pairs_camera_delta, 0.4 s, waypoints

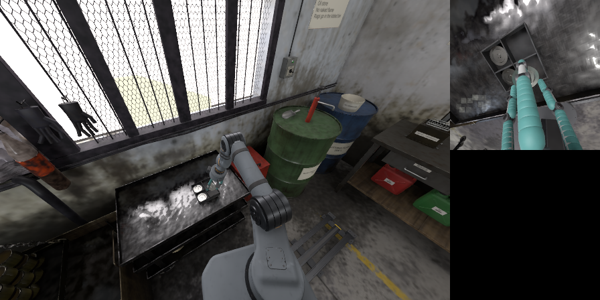R -92 253 1061, -29 65 70, 68 -37 63, 64. Base. Head -14 42. Camera 1590, 0 -74 -67

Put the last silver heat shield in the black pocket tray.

position x=-1 y=+8 z=+7 rotation rx=+0.3 ry=-0.4 rz=+0.1 grip=-8 | base forward=+0 left=+0 turn_left=+0.0
